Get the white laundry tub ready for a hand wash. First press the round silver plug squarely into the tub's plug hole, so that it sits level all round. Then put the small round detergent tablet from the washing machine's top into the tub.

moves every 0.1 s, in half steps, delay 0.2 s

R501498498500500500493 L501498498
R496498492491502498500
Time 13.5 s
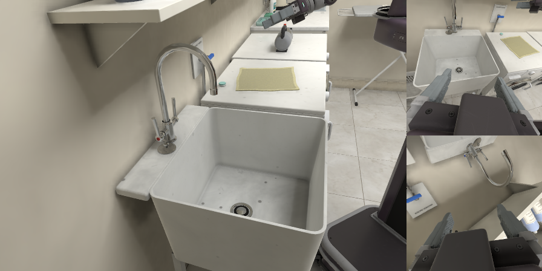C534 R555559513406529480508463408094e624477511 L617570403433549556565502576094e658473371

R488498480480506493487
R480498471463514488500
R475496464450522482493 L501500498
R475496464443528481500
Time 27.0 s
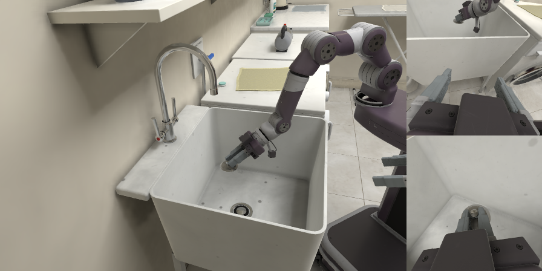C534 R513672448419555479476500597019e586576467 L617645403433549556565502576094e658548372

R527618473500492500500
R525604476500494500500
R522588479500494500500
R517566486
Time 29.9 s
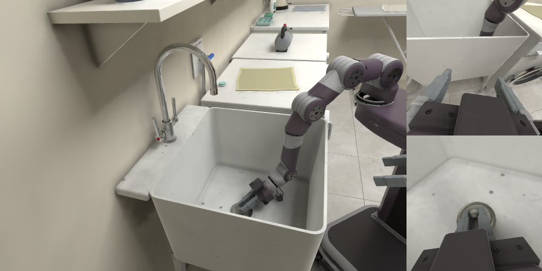C534 R521718441420553473468500595019e582620462 L617644403433549556565502576094e658548372

R503502503
hold
hold
hold
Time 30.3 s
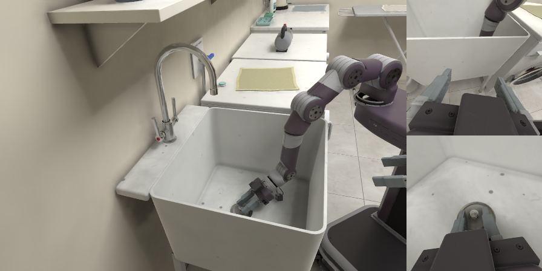C534 R521718441420555474469500595040e582619461 L617645403433549556565502576094e658548372

hold
R502474501
R502446504
R497414516500502497500
R494394529502506494522
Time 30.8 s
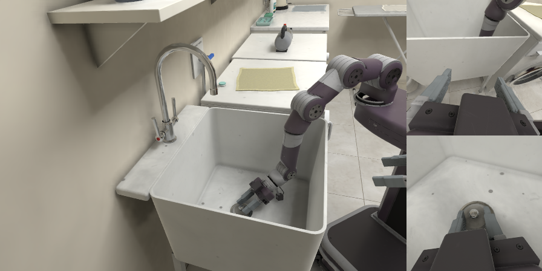C534 R521715441421555474469500595040e581613461 L616645403434549556565502576094e658548372

R489386545502510491500
R487388557503512490500
R484390562503514487500
R484388562504514485500
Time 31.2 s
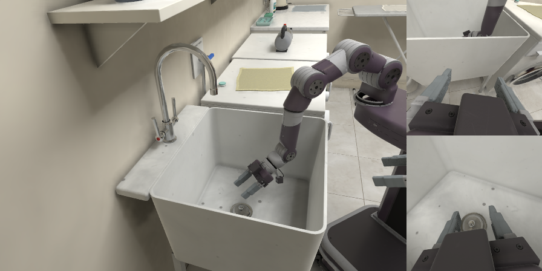C534 R520696447422559478473500596062e581594465 L617645403433549556565502576094e658548372

R486388564504514485500
R488390565503514484500
R489392566504516483500
R490392572504516483500
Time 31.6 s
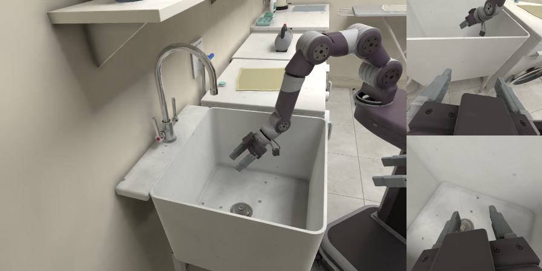C534 R517672460427567487483500598062e585569473 L617645403434549556565502576094e658548372

R492398582501518483500
R494408594501520483500
R498420605501522483500
R501432615501524483500
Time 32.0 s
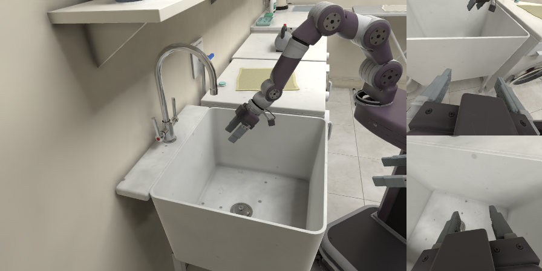C534 R514649475435576496494501600062e595551481 L617645403433549556565502576094e658548372

R506446624500526484500
R509458630499528486500
R512472632499528489500
R514484634499528492500
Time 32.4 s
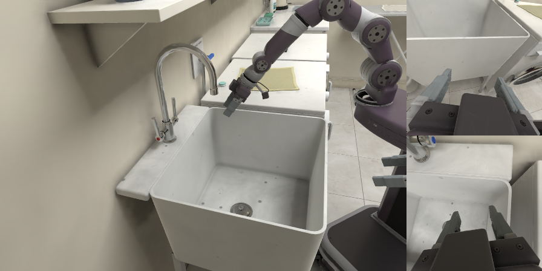C534 R514635498444583506511500599062e600544489 L617645403433549556565502576094e658548372

R517492633499528494500
R517496633501526498500
R517498633503526500500
R517498633503526500500
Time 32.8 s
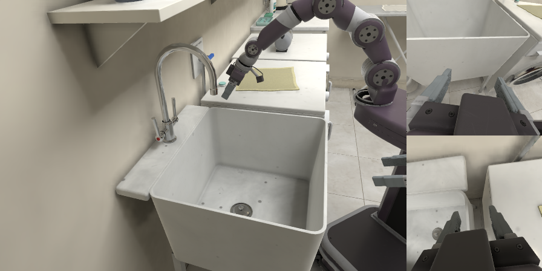C534 R516631527452587515531501595062e600545500 L617645403433549556565502576094e658548372

R516498631500526500500
R516496628502524501500
R516496615503520500500
R515496598503516500500
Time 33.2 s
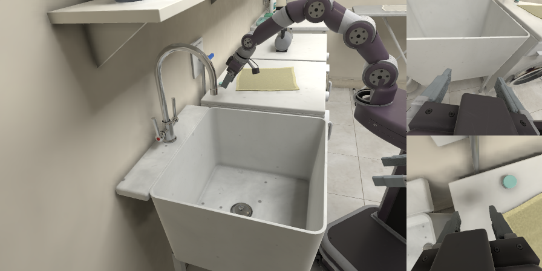C534 R519632555456587523548501588062e599551512 L617644403433549556565502576094e658548372

R512496573502514501500
R509496549502510501500
R505496525
R504498508
